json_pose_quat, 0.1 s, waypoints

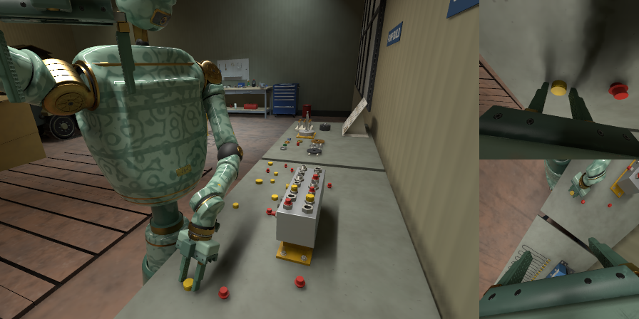R 382 -333 1383, 0 0 -100, 42 91 0, 110. L 313 -160 880, -1 -42 -91, 100 0 -1, 40. Base. Camera 732 -460 1395, -58 74 -34, 80 60 -4
{"right": {"position": [0.382, -0.333, 1.383], "rotation": [0.001, 0.216, 0.976, 0.001], "gripper": 0.110}, "left": {"position": [0.313, -0.160, 0.880], "rotation": [0.148, 0.689, 0.692, -0.155], "gripper": 0.040}, "base": [0.000, 0.000, 0.000]}

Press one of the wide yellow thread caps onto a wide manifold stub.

{"right": {"position": [0.382, -0.332, 1.382], "rotation": [0.000, 0.216, 0.976, 0.002]}, "left": {"position": [0.313, -0.160, 0.879], "gripper": 0.000}}
